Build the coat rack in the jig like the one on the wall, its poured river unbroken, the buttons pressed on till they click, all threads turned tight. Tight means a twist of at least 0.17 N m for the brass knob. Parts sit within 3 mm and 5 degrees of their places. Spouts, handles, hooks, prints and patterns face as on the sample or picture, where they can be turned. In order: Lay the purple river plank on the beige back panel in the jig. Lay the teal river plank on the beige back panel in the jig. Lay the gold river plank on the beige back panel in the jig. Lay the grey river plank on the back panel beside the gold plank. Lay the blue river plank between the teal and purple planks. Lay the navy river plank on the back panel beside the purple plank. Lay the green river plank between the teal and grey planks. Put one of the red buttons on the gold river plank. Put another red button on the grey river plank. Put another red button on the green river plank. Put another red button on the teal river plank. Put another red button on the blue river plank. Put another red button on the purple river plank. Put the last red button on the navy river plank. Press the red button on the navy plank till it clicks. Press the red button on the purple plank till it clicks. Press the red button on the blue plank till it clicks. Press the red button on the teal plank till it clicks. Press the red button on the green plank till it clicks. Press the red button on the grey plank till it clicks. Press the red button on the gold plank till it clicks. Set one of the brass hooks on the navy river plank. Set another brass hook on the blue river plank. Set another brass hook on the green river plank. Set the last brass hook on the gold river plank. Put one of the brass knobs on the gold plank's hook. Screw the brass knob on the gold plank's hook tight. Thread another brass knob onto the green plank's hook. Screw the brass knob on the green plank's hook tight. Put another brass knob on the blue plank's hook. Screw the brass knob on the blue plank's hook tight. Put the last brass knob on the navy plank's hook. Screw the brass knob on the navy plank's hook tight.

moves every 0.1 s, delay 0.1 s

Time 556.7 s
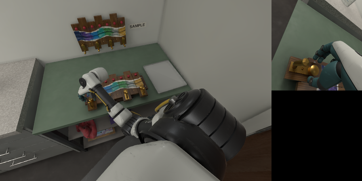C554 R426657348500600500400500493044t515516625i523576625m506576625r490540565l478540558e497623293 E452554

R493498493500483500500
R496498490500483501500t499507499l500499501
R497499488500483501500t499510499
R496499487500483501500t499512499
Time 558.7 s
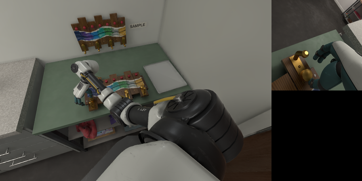C554 R425657345499600500432500426050t512511624i523576625m506576625r490540566l478539559e489614304 E452554

R504499488t508503500
R500500488t506507500
R496500488t504511500
R493499489t502514500
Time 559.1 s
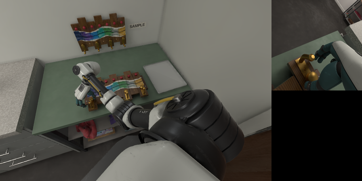C554 R426657342500600500432500427056t519504625i523576625m506576625r490540566l478539559e490616301 E452554

R490498491t499517499
R488498494t496519499
R488499499t494517498
R488498503t492512499
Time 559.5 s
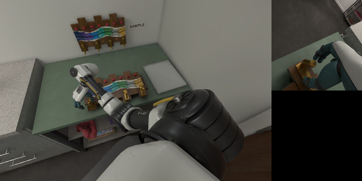C554 R423657340500600500432500427042t525518624i523576625m506576625r490540566l478539559e487615301 E452554

R492498507t490506499
R496499509t491500500
R500499509t493497500
R504499507t495493501
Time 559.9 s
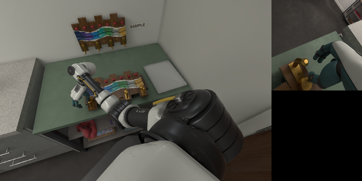C554 R421657342500600500432500427032t515529623i523576625m506576625r490540566l478539559e486613303 E452554

R507499505t498492501
R509499503t501490502
R510499501t503489502
R511499497t506489502
